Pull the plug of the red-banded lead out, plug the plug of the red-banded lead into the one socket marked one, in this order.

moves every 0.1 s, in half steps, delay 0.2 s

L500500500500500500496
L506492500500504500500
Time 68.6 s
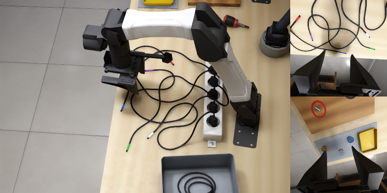C557 R513780589503600499479500402075 L481782444502600500479500402075

L518478501500510500493
L539464502499518502500
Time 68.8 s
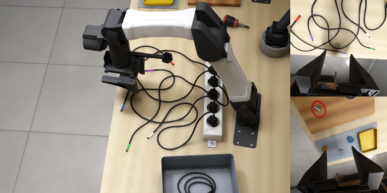C557 R513780589503600499479500402075 L481782444502600500478500402071

L563454506499526502492
L583452507500530500500
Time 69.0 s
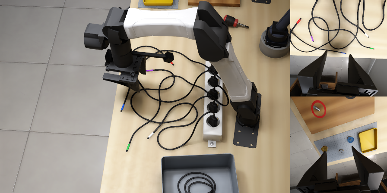C557 R513780589503600499479500402075 L484779444502600500473500404064

L591458507500532500493
L597466507499530502500
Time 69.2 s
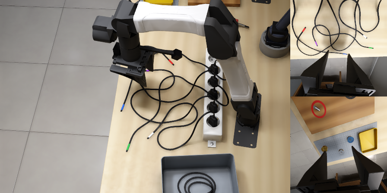C557 R513780589503600499479500402075 L492774445502600500463500407056

L605472509501532502492
L608480508501532504500
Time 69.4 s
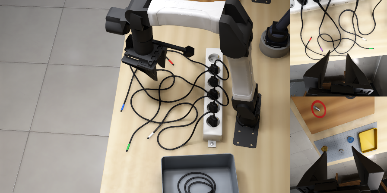C557 R513780589503600499479500402075 L501770446501600500453500412049

L604488505502532507493
L605498503502530507500
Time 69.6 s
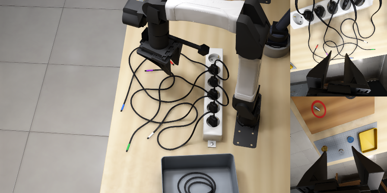C557 R513780589503600499479500402075 L512768447500600500444500417041

L605506503504530507496
L597512503503526505500
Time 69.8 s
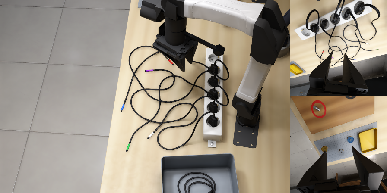C557 R513780589503600499479500402075 L522767448497600502435500424034

L588518502501522502500
L572522502497514497500
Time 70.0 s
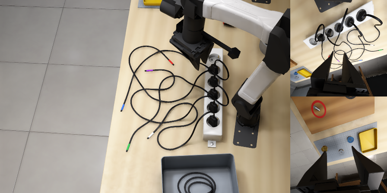C557 R513780589503600499479500402075 L529768448495600504430500429030

L549522501493506494500
L527518499491502494500
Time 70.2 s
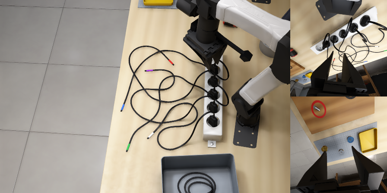C557 R513780589503600499479500402075 L539771449496600504424500435030

L513510497493500496500
L505506497495500497500
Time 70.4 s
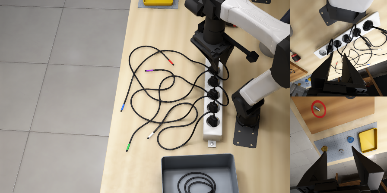C557 R513780589503600499479500402075 L542772449498600502424500435030

hold
hold
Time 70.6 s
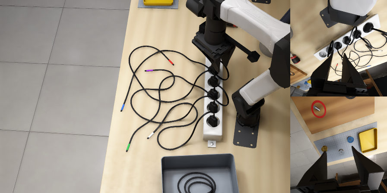C557 R513780589503600499479500402075 L542773449499600501424500435030

hold
L501512496
L502524494499500498500
